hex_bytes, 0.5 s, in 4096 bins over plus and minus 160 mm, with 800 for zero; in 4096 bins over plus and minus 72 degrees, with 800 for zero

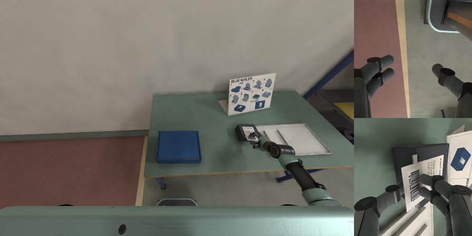R 511 714 388, 3 72 69, 4 -69 72, 16, tips 0 -17 145, 12 17 146, -12 16 147. L -288 894 -270, 0 97 -24, 100 0 0, 60, tips 0 39 145, 12 -38 147, -12 -38 147. Base. Head 0 52. Camera 1596, 0 78 62, 100 0 0

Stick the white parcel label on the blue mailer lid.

800800800800800800FD58008698008007AD8018007DE80380080080080080080086E800800800800800800800800800800800800800800
